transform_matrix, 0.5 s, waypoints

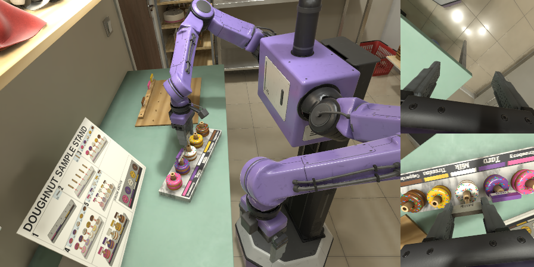R 451 -11 131, 0 0 -100, 51 86 0, 49. L 334 440 171, 0 0 -100, -34 94 0, 94. Base. Camera 472 741 780, -7 -76 -65, -98 18 -10
right matrix: -0.857 0.515 0.001 0.451 0.515 0.857 0.003 -0.011 0.001 0.003 -1.000 0.131; gripper: 0.049
left matrix: -0.939 -0.344 -0.001 0.334 -0.344 0.939 0.002 0.440 0.001 0.003 -1.000 0.171; gripper: 0.094
base: 0.000 0.000 0.000

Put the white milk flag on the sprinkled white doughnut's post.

right matrix: -0.857 0.515 0.001 0.449 0.515 0.857 0.003 -0.012 0.001 0.003 -1.000 0.118; gripper: 0.041
left matrix: -0.940 -0.341 0.000 0.334 -0.341 0.940 0.000 0.440 0.000 0.000 -1.000 0.171
base: 0.000 0.000 0.001
